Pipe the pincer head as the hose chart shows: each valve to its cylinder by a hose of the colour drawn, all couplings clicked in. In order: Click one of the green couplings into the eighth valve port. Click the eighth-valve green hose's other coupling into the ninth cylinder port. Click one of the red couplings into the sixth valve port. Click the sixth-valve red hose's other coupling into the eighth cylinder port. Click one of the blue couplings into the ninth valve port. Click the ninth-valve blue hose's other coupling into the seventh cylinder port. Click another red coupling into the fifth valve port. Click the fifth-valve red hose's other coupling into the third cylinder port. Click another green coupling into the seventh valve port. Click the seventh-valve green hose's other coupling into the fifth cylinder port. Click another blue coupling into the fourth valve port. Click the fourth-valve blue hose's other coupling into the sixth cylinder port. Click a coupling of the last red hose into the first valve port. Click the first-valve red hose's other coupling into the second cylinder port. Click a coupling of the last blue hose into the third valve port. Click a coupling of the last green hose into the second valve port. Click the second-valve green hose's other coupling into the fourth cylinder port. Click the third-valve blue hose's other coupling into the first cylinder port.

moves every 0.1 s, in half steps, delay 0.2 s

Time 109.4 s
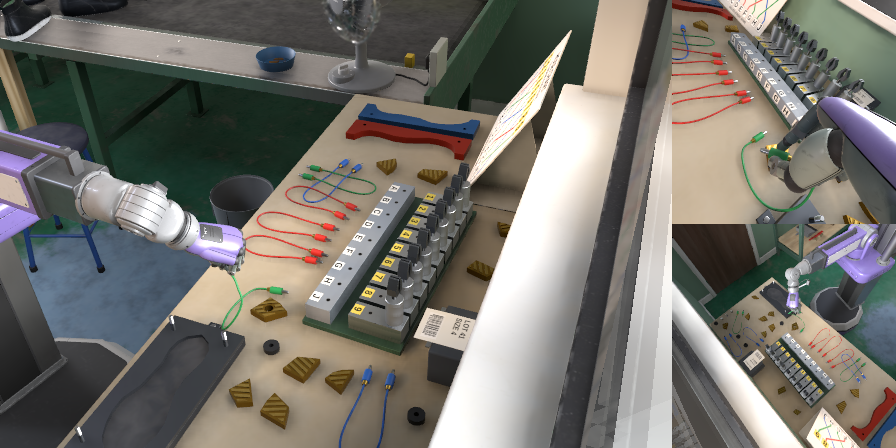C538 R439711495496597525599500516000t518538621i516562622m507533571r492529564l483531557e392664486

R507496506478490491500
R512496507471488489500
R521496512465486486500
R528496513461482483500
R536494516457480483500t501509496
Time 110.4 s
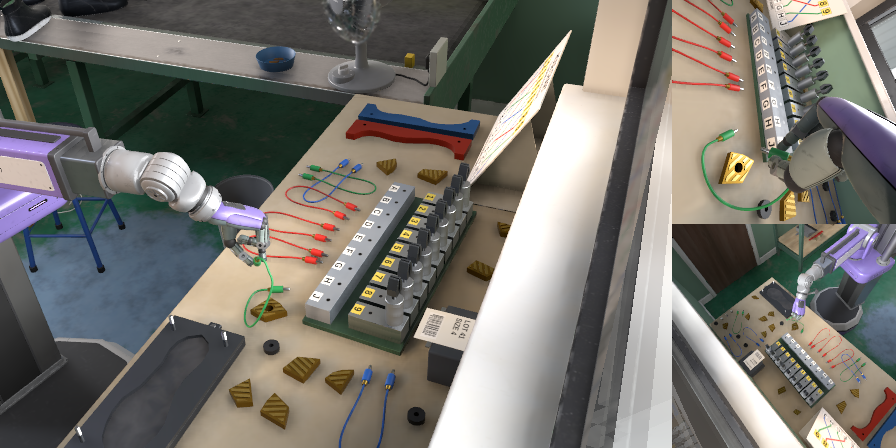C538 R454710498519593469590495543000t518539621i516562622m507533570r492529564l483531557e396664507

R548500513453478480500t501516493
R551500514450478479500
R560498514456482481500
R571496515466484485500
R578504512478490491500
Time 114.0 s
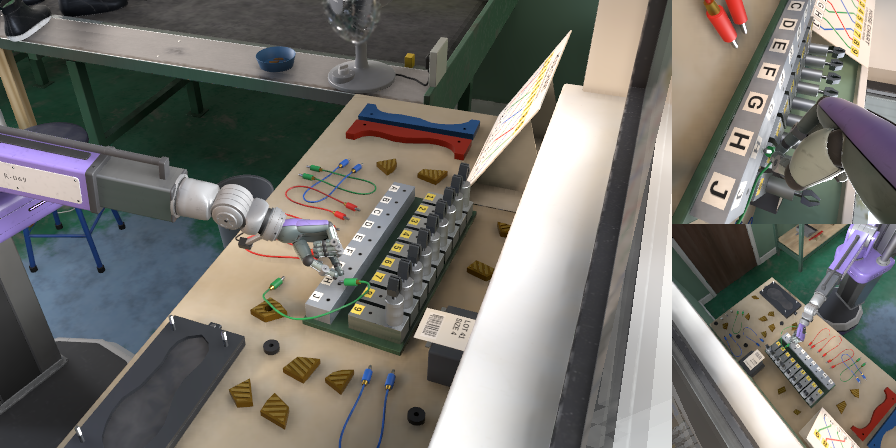C538 R488724502552556436578498563000t517543620i517556621m507533571r492529564l483531558e416689519

Rt498500502
R497498499t499504500l500501504
R496494502t500504498i501497499m500500501r500501500
R495486504m501499498r500499497l501499498
R492476506m501498496r500499496l501499496
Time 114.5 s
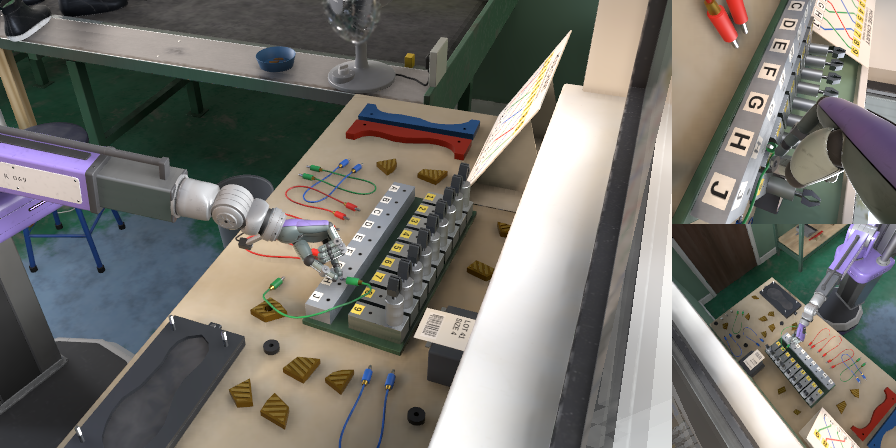C538 R488724502552556436578498563000t516541623i517554620m506536586r491531578l482532570e416689519

R493468508r500499497l501500497
R487464506502502499500t499502499i499500500r500500498l501500499
R479466503506506499500t499496500i498506502m500500501r500500501l500500502
R472474502513516500500t499489500i498512502m500501503r500501502l500501502
R470482501522524501500t499488500i498513502r500501502l500501502
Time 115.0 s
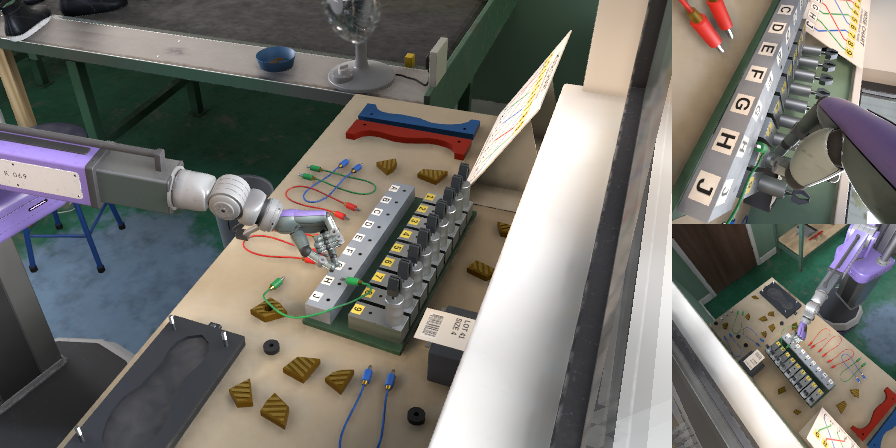C538 R486718503552557436579498562000t516540621i517553620m507535583r492530575l483532567e414683521

R467490500529532502500m500501503l500501502
R462494500534538502500
R459498502536542501500
R456502501538544500500l500500501
R456506501540544501500t500500501
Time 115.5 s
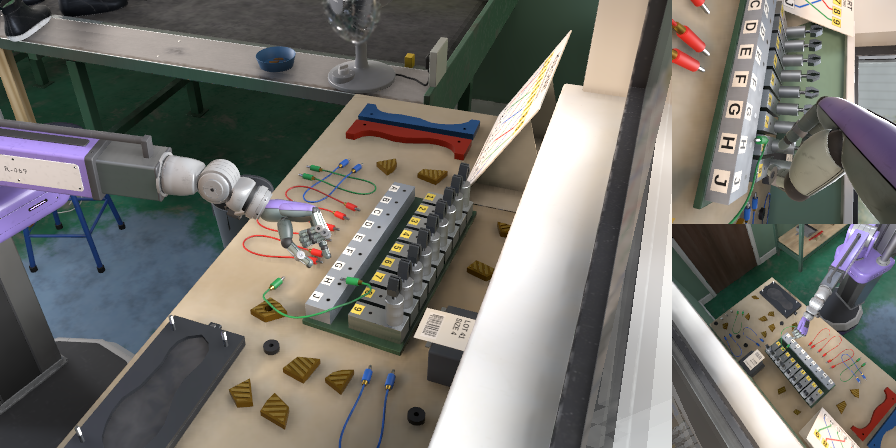C538 R477715504535572440591487539008t515528621i515567623m507536587r492531578l482532569e409678525

R456508501540544501500l500500501
R456510501538542502500
R458512500538542502500
R458514500538544502500
R460516499539544504500
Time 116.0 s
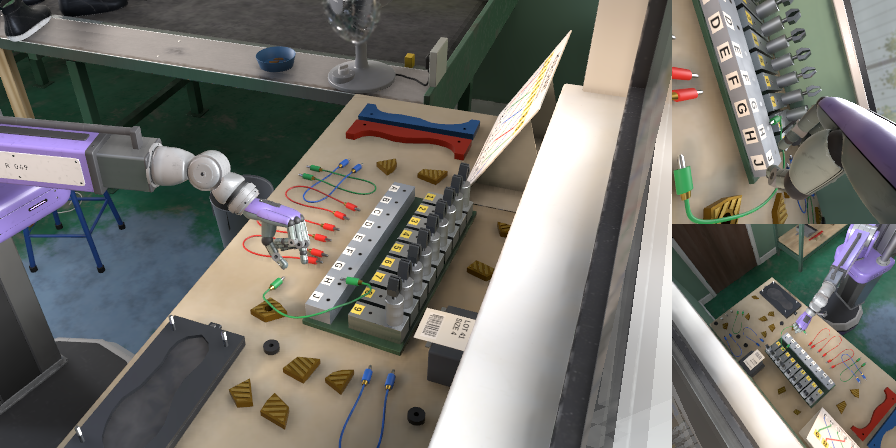C538 R465719505514591461598482493009t515528622i515567623m507536587r492531578l482532570e405675527

R462516500538542502500
R467518500536538501500
R472520502532536503500
R478520501529532502500
R484520503525526501500
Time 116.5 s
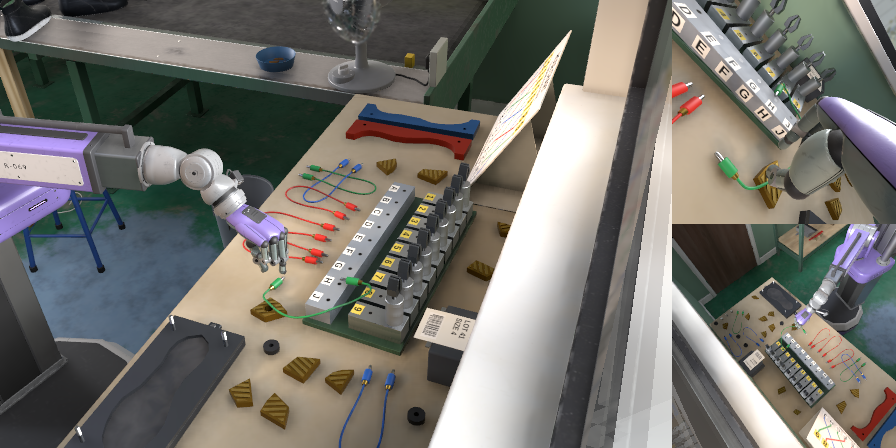C538 R456723506504599486590490458009t515528622i515567623m507536587r492531578l482532570e403675525

R488522503518518500500
R493518503512512501500
hold
hold
hold
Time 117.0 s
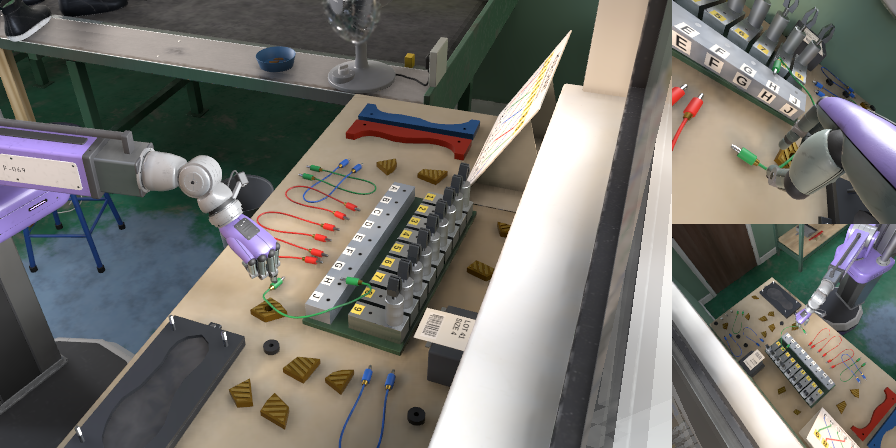C538 R453729508502600503581500441009t515528622i515567623m507536587r492531578l482532570e403677524

R503514507
R507528514500502500500
R513534523
R516530524t500503500i500497500
R511526519t501504499i501496500
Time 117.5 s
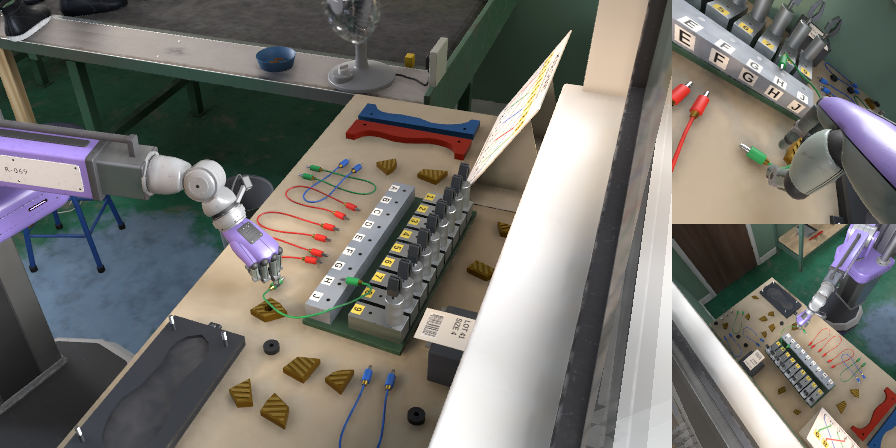C538 R455734511502600503580500440008t515528622i515567623m507536587r492531578l482532570e405681526

R507522510t501509497i501491498m500499497r500499497l501500499
R502516504t500501500i500499500m499500500r499500500l500500501
R499512503m500500501
Rt500498501i499506501r500500501
Rt501505499i501496499m500500499r500499498l501500499
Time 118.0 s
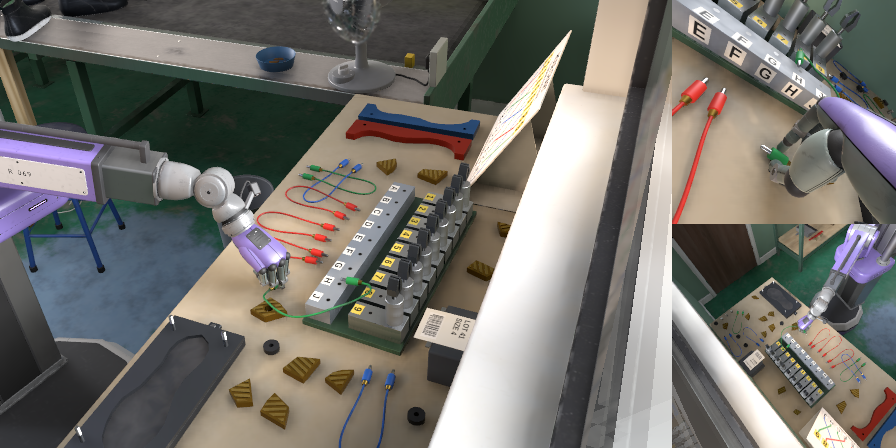C538 R457739513502600503580500440001t515534621i516563622m506536586r491531578l481532570e407685528

Rt500497501i500499500m500501500r500500499l501500500
Rt500496502
Rt500495502i500502500m500500501r500500501
Rt500494502
R499504498
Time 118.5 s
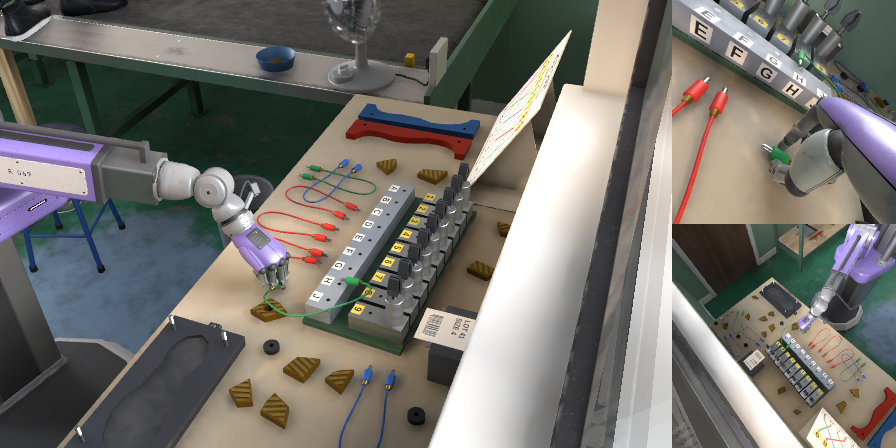C538 R457739513502600503580500440001t515534621i516563622m506537587r491531578l482532570e407685528

Rt500495502i499504501
Rt500501501i499502500r500500499
Rt500503501
Ri500497500
Rt500504500i500500501
Rt500504500
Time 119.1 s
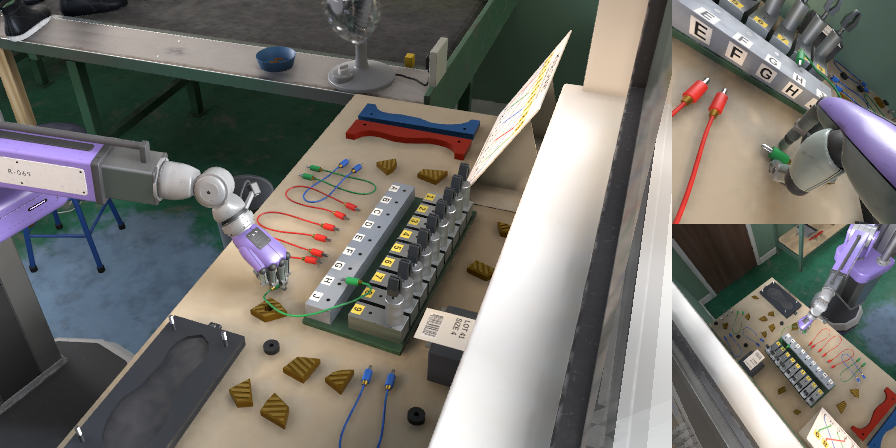C538 R457738513502600503580500440001t515535622i515565622m506536587r491531578l482532570e407685528

Rt500504500i500498500
Rt500505500i500495499
Rt500505499
Rt500502499i500501500
Rt501507497i501496499m500500499r500500498l501500500
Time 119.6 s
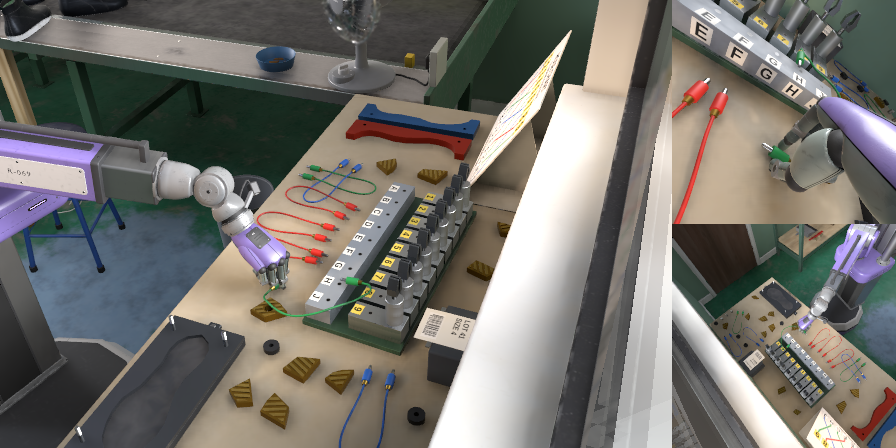C538 R457738513502600503580500440000t515536623i516563622m506536587r491531578l482532570e407685528

Rt502513495i502489498m500498496r500499496l501500497
Rt502517493i502485496l502499496
Rt502515494m500498496r500499496
Rm500498496r500499496l502500496
Rm500498496r500499496l501499496
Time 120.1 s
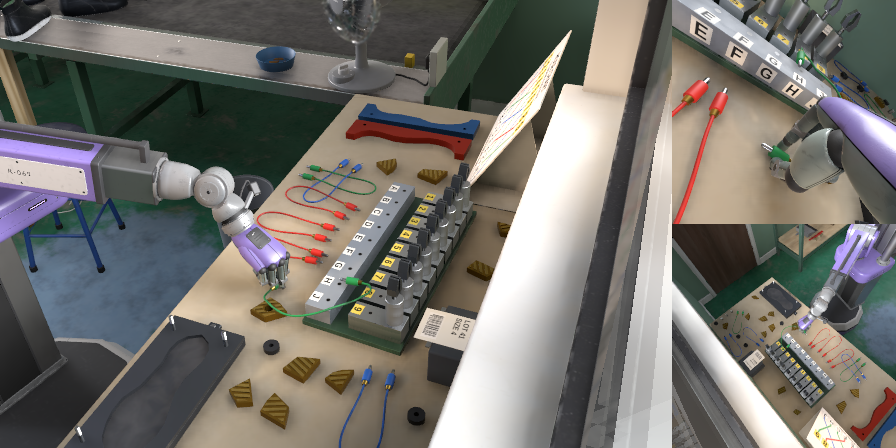C538 R457738513502600503580500440000t515538622i516562622m506535584r491530575l483531567e407685528

Rm500499496r500499496l501499496
Rm501499496r500499496l501499496
Rt502517493i503485496m501499496r500499496
R499508498i503484496m500499496r500499496l501500498
R499510498m500499496r500499496l500501498
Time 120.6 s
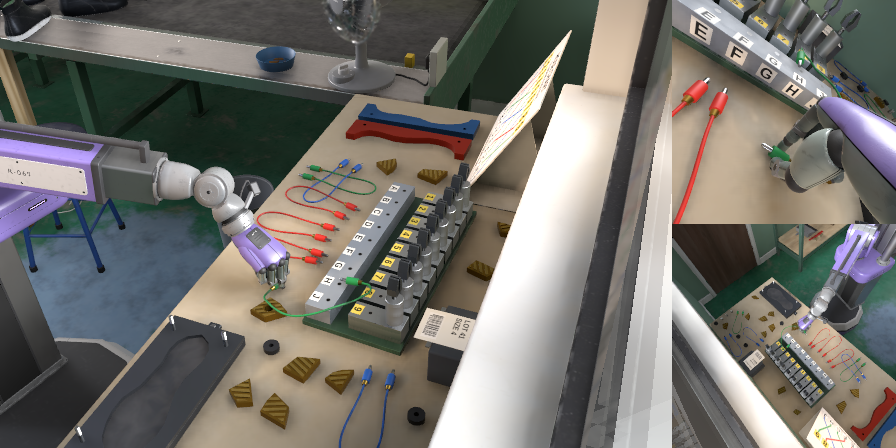C538 R457739513502600503580500440000t515538621i516562622m507533578r492529570l484530560e407685528

R499514498i502483495m500499496r500500496
R499516498t502517493m500499496l500501499
hold
Rt502517493m500500497r500500497l500500499
hold
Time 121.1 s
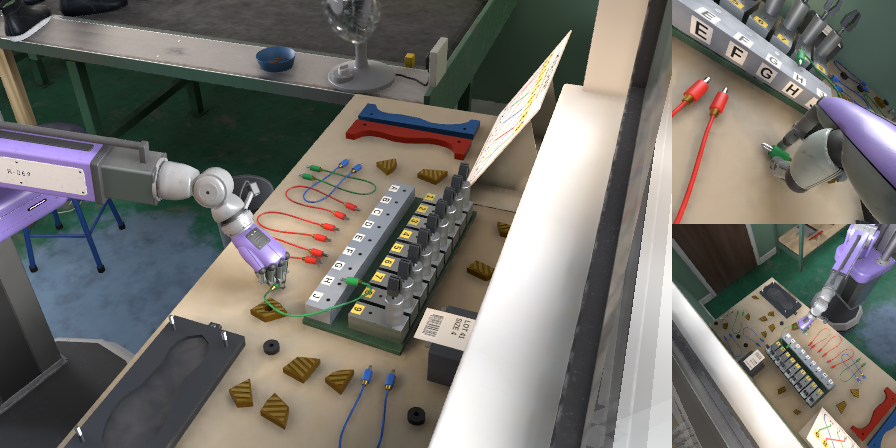C538 R457739513502600503580500441000t515539621i517562622m507532571r492528565l483531557e407685528

hold
R501510497
R501506497
R501502497
R499498498
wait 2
R497500495511500490500
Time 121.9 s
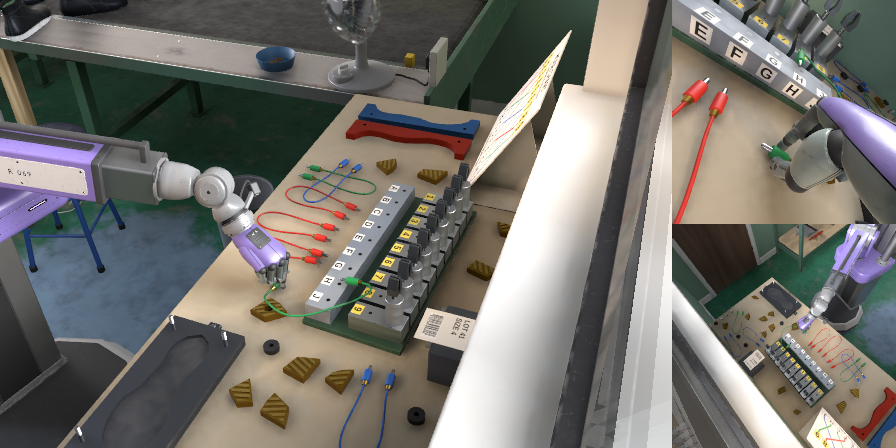C538 R457738513502600503580500440000t515538621i517562622m507532571r492528564l483531556e407685528

R495500494525500482500
R494502492533500476500
R494502492535500475500
R494502492535500475500
R495504494534500473500
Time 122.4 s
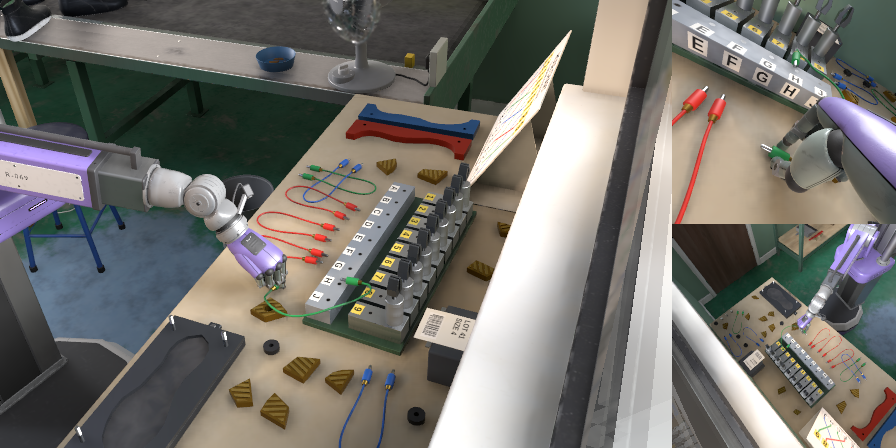C538 R457738513514597519580500441000t515539621i517562622m507532571r492528564l483531556e400687521

R495506494534500473500
R495506494535500475500
R495506494530500479500
R496504495523500483500
R496500497513500490500
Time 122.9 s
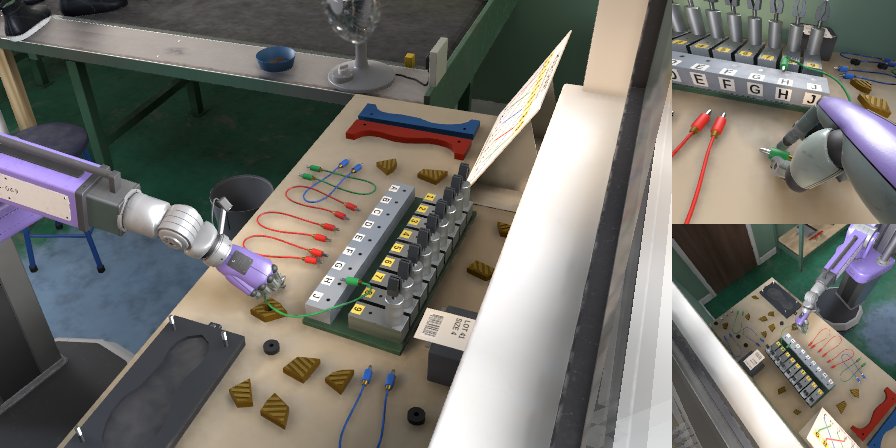C538 R456739512534581547581500441000t515539621i517562622m507532571r492528564l483531556e392694511

R499494498
R500490500
R500486500502500499500t502515494i501485496m500501499r500501498
Rt502509497i501491498
Rt501507498i500493499r500501499l501500501
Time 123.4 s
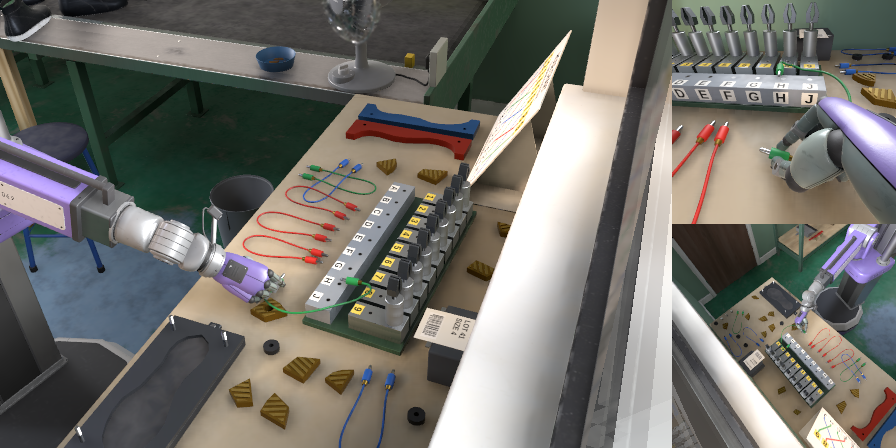C538 R457737512538577551580500441000t515539621i516562622m507532570r492528564l483531556e390695509

Rm500500501l501500502
hold
Rt502509497
hold
hold
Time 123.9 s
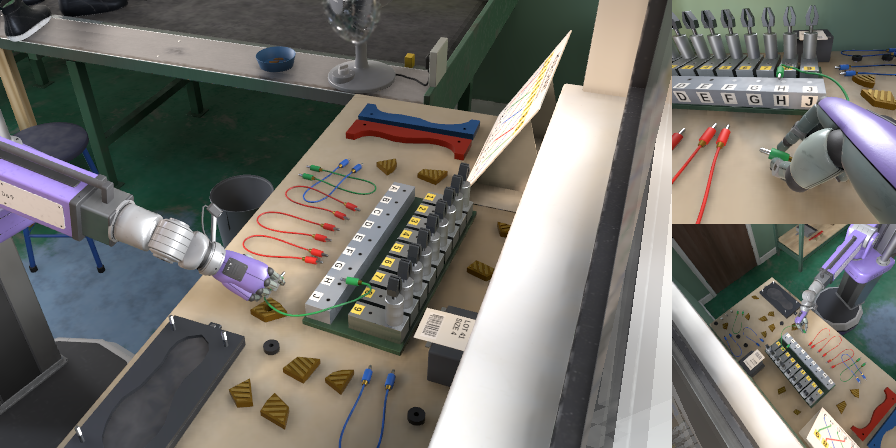C538 R457737512538577552580500441000t514538622i516562622m507532571r492529564l483531557e390694509

hold
hold
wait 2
Rt501511496i501492498
hold
Ri501491498m500500499
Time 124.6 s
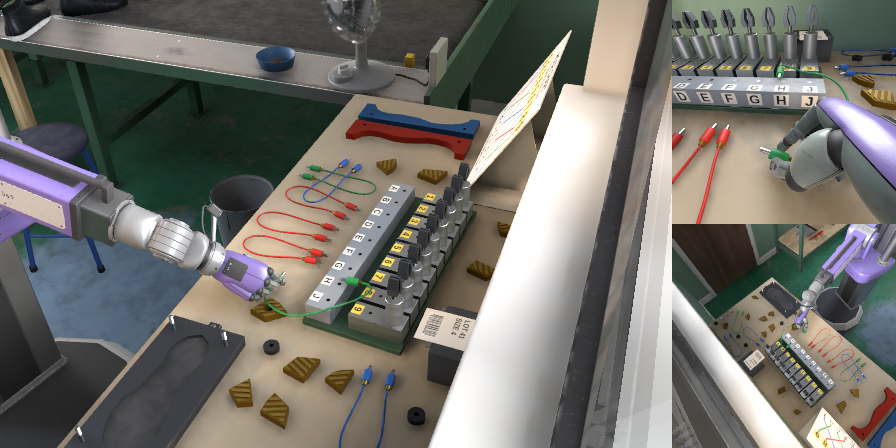C538 R457737512538577552580500441000t515538622i516562622m507532571r492529564l483531557e390694509

Rl501500500
Ri502490498
hold
hold
hold
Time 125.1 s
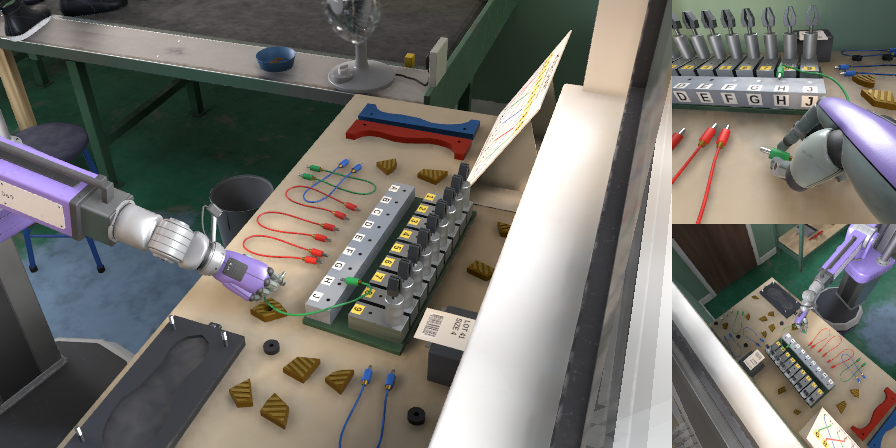C538 R457737512538577552580500441000t514539622i516562622m507532570r492529564l483531556e390694509

hold
Rt502512495i501489497
hold
hold
hold
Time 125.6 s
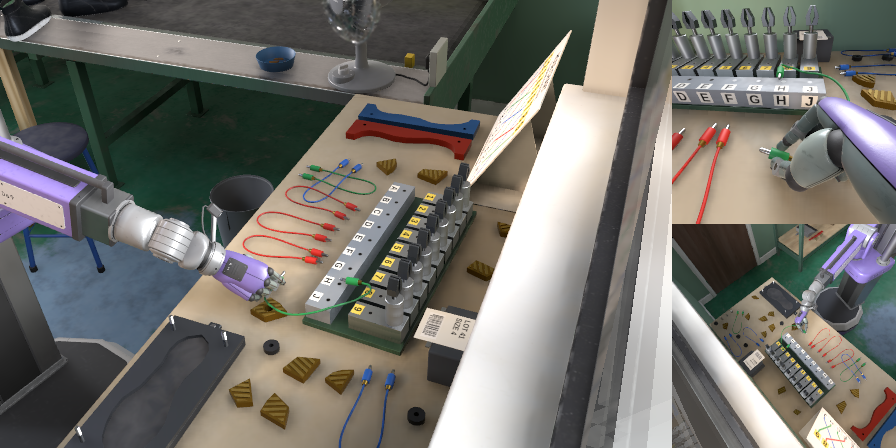C538 R457737512538577552580500441000t514539622i516562622m507532570r492529564l483531556e390694509

hold
Rt502513495i502486497
Rt502514494i502485496
hold
hold
hold
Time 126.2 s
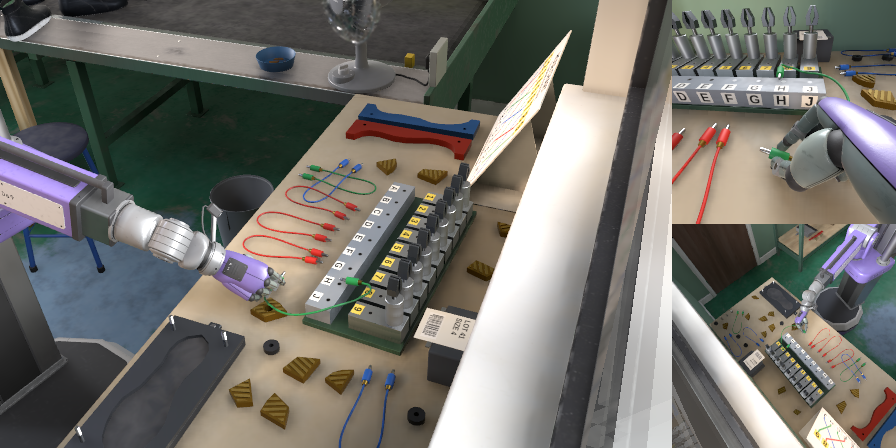C538 R457737512538577552580500441000t514539622i516562622m507532570r492529564l483531556e390694509

R500476500t502514495i502487497
R501452502t502512495i502488497
R506422504502496499500t502511496i502489497
R511402504505492496500t502512495
R523384502506490495500t502514494i501488497
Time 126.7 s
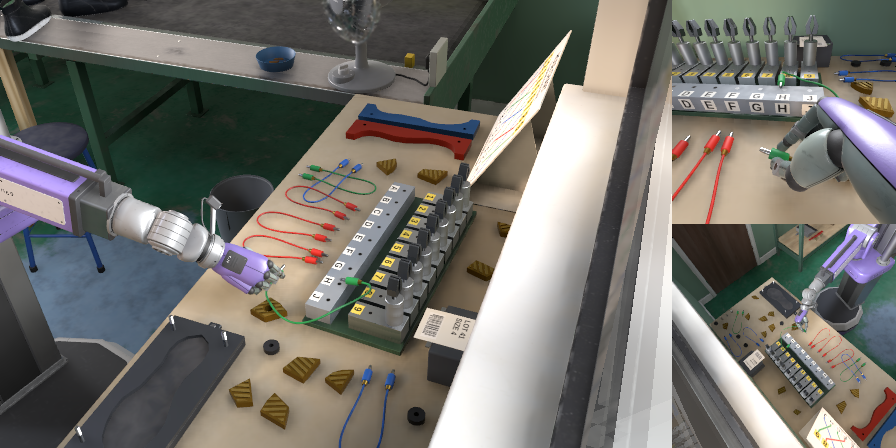C538 R458726513537576553581500442000t514538622i516561622m507532570r492529564l483531556e391688509

R532378503506490495500t503516493i502486496
R544376499507490497500t503517493i502485496
R550380498507488497500t503519492i503483495
R560382496506488495500t503520491i503481494
R567386493506490495500
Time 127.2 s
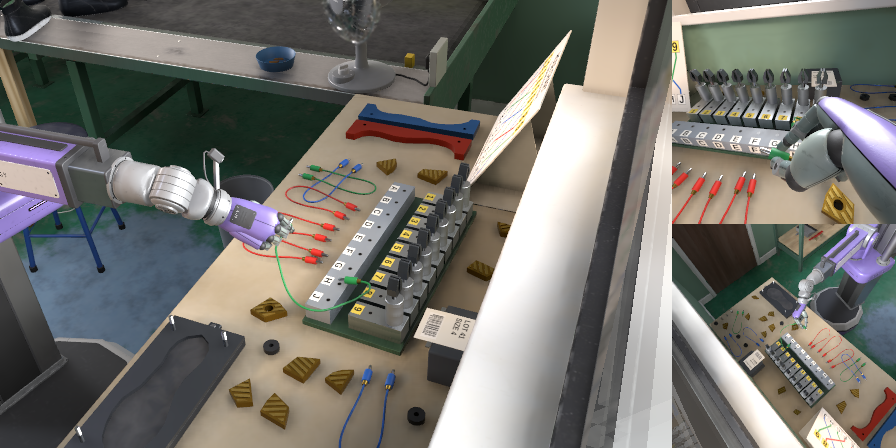C538 R466699514535573559586501449000t514539622i516561622m507532570r492529564l483531556e400665505

R574390487506490495500
R577394486507490497500
R576398484506490495500
R577398481506490495500
R568398481
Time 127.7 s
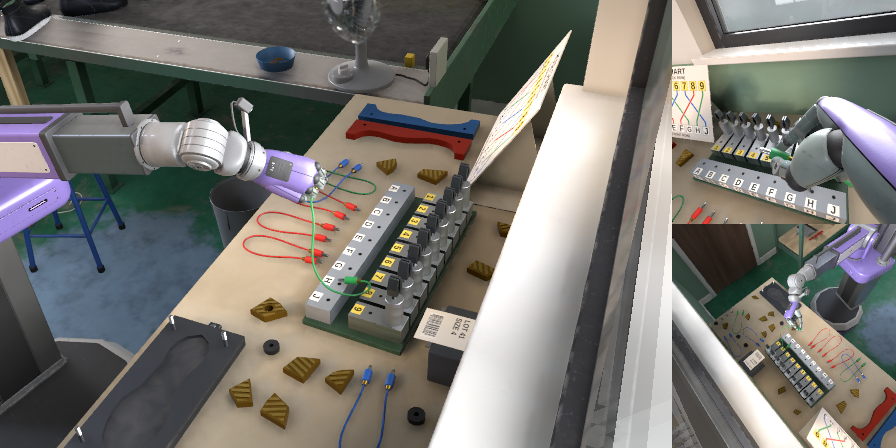C538 R485672511531569565590501457000t514539622i516561622m507532570r492529564l483531556e420644497

R559398483
R538402491t503517493i502484495
R520404495t503515494i502486496
R497414504t503513495i502487497
R478428510t503515494i503485496
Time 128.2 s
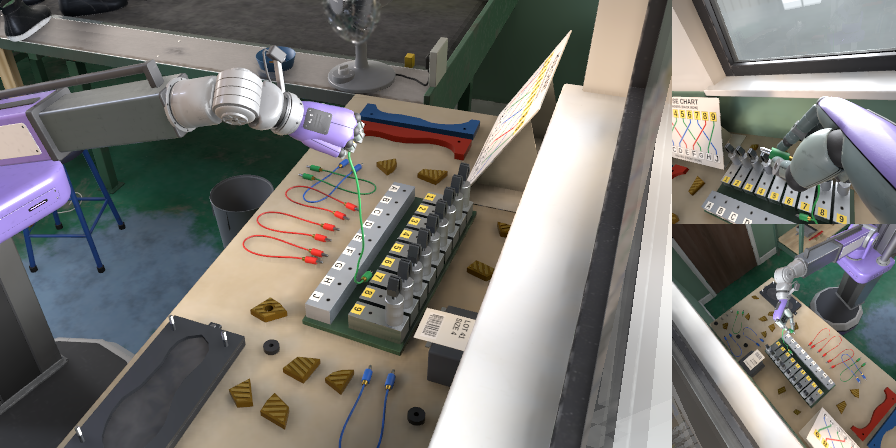C538 R498645508530568567591500459000t514539622i516562622m507532570r492529564l483531556e434623492

R456450519502500499500t503517493i503483495
R440466524t503519491i503481494
R433484527
R430498531t502513495i501487497
R429512531t502515494i501485496
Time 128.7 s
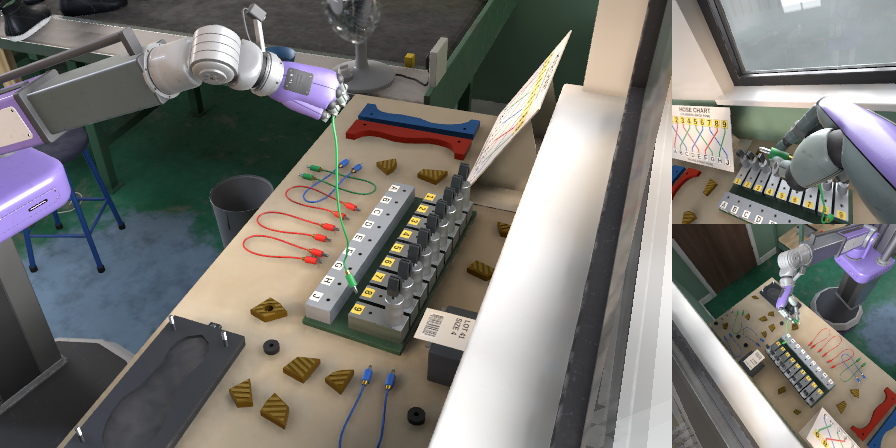C538 R488636513531567567591500459000t515539622i517561622m507532570r492529564l483531556e424614496

R429520531t502513495i501487497
R430530529t503516493i502486496
R434538524t503518492i502484495
R443550520t503516493i502486496
R454554515t503517492i503483495
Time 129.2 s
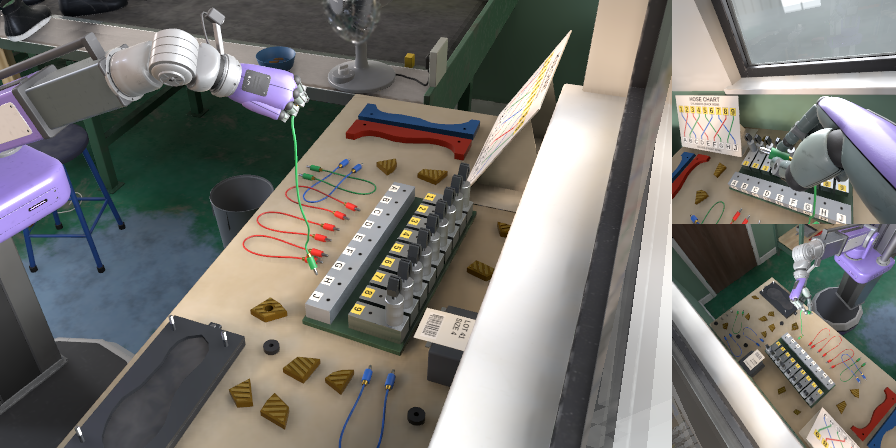C538 R470643521531567568591500459000t514539622i516562622m507532570r492529564l483531556e407621503

R470538507t502511496i502489498
R487514501t502509497i501491498
Rt502508497i501492498
hold
hold
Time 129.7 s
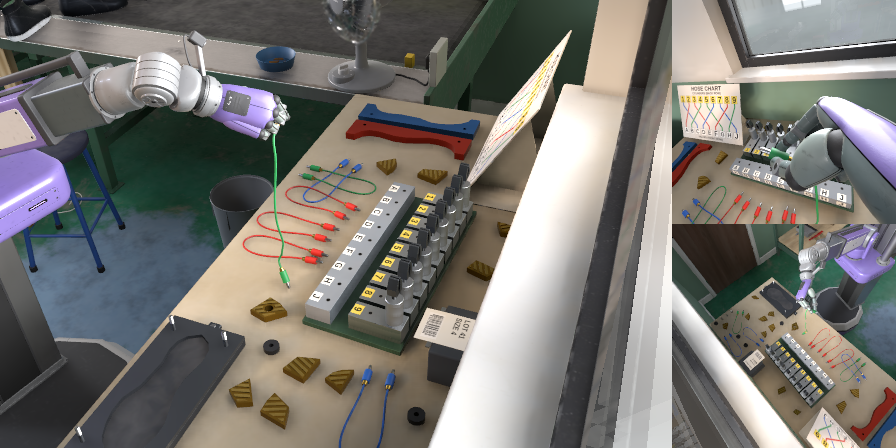C538 R465650523530567568591500459000t515538622i516561622m507532570r492529564l483531556e401628506

hold
hold
hold
hold
hold
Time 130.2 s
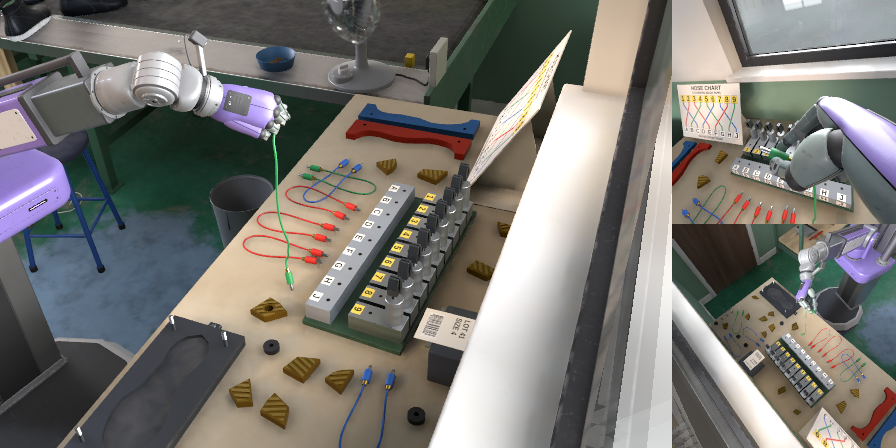C538 R466650523530567568591500459000t515538622i516562622m507532570r492529564l483531556e401628506

R487532495
R477566489
R464586475496496500500
R453586462492490502500t501512496i501491498
R442588448488488503500t501514494i501489497
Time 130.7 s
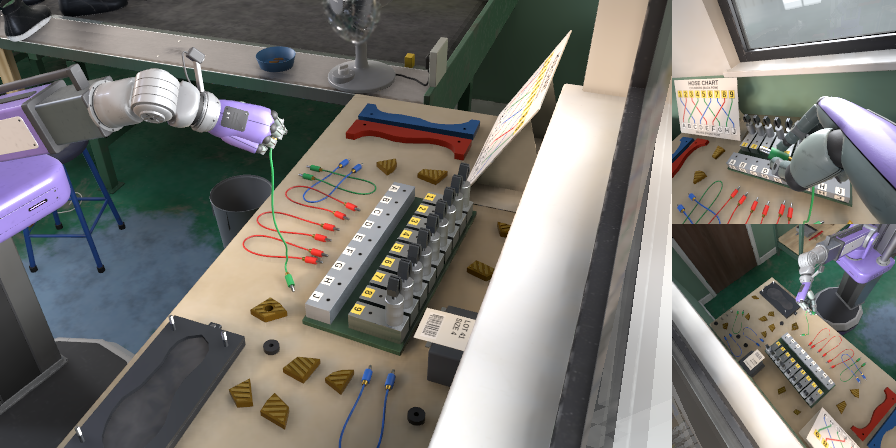C538 R462661521530568567592500460000t515538622i516562622m507532570r492529564l483531556e398637504

R434586440488488503500t502516493i502487496
R428586437488488503500t503517493i503484496
R425588440489488505500t503518492i503482494
R430592449489488505500i502480494
R438594458489490505500
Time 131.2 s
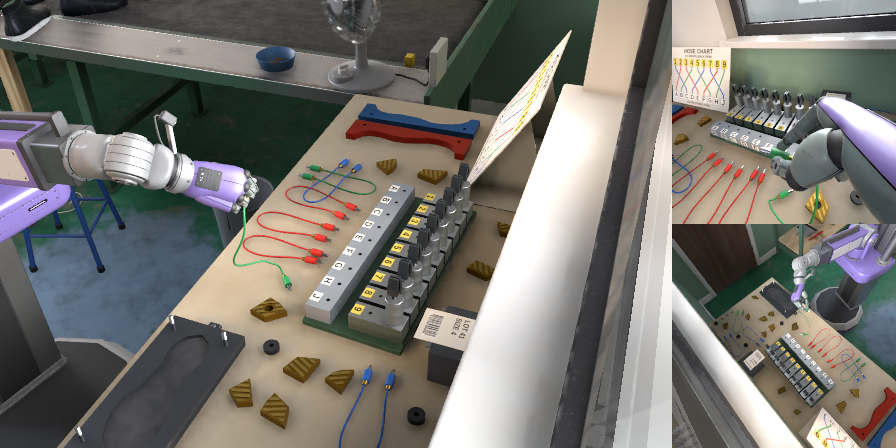C538 R446684506521574564595499470000t514540621i517562622m507532570r492529564l483531556e386653492

R450596475488490503500i503481494
R463600491488488503500
R478602510489488505500
R494600525489488505500
R509598542488488503500
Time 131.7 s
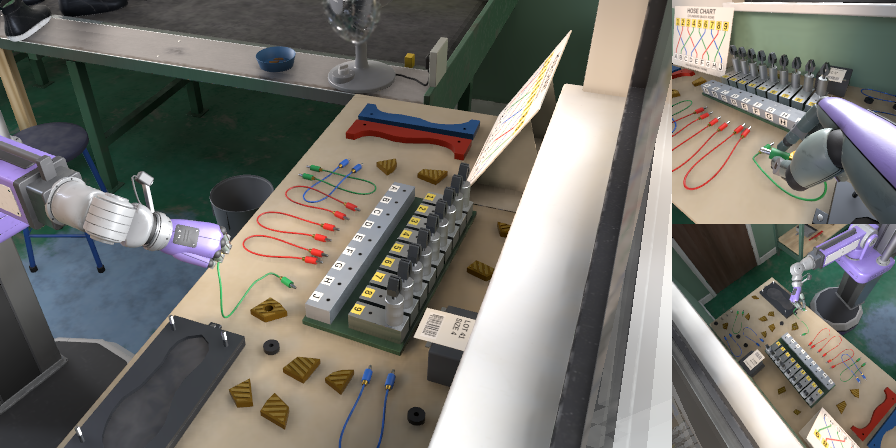C538 R434712502512580558598499480000t514540621i516562622m507532570r492529564l483531556e379671488

R518594551488490503500
R519586551492494502500
R518572542
R514554529
R509538515
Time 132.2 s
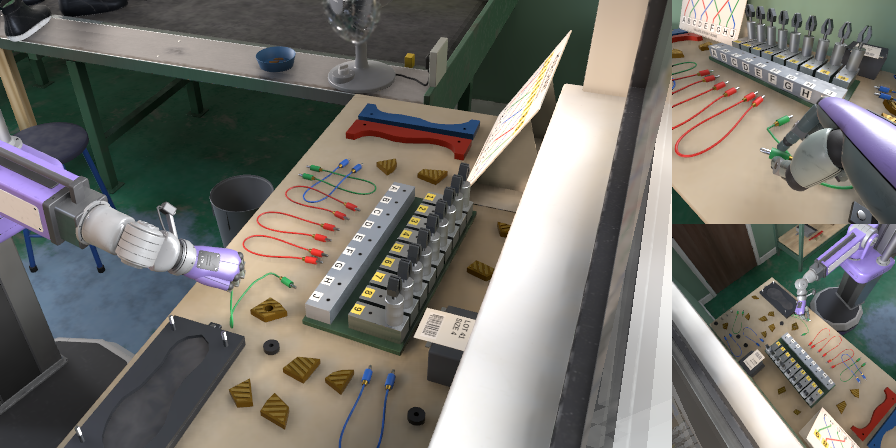C538 R438733513508584554599500486000t514540622i516562622m507532570r492529564l483531556e384688497

R503522507
R499510503t503513495i502487497
R498504501t502508497i501492498
Rt502509497i502491498
Rt502512496i502488497
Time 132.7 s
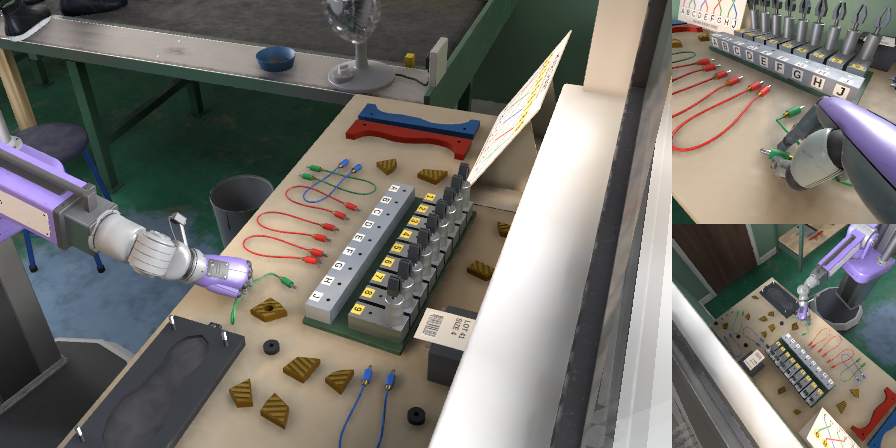C538 R440738515508584554599500486000t515539622i516562622m507532570r492529564l483531556e385693499

Rt502514494i502486496
Rt502516493i502484495
Rt502514494i502486496m500500501r499500500l500500502
Rt501503498i501493499m500500503r499500504
R499498498t500492500i499502500m500502509r499501510l500500508
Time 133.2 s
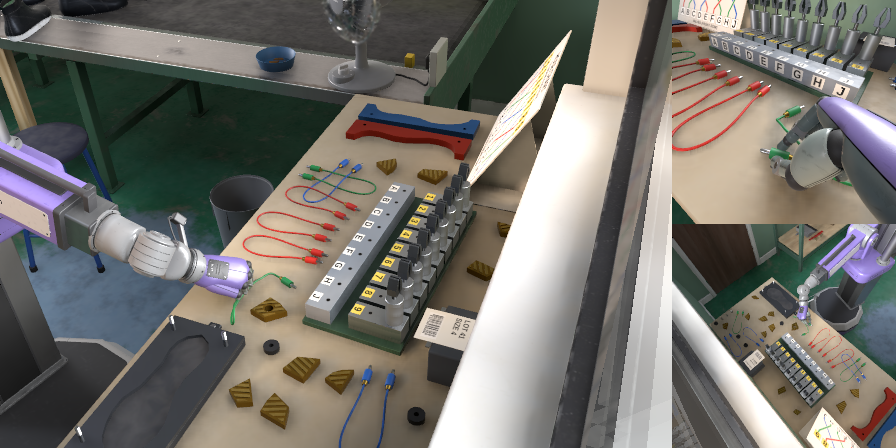C538 R440738515508584553599500486000t515540622i516562622m507533570r492529564l483531556e385693499

Rt500489500i499504500m500502510r500501508l500501509
R497496499t500488501i499505501m499503509r500501505
R498494501t500493500m499503508r500501503l500501504
R498482496t500498500i500501500m499502507r500501503
R499460487503500501500r500501503l500501502
